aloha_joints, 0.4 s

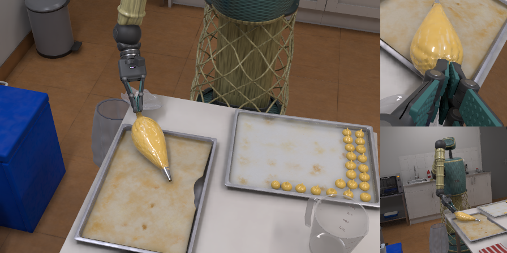R joints 133 -1 -12 121 134 -46 20, 762 -241 934, 69 33 -64, 43 -90 0, 2. Torso joints 662. Camera 1821 151 1975, -69 -15 -71, -23 97 2
[2.323, -0.012, -0.212, 2.117, 2.344, -0.807, 0.355, 0.02, 0.662]

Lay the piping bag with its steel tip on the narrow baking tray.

[2.339, -0.131, -0.180, 2.190, 2.632, -0.796, 0.352, 0.00, 0.662]
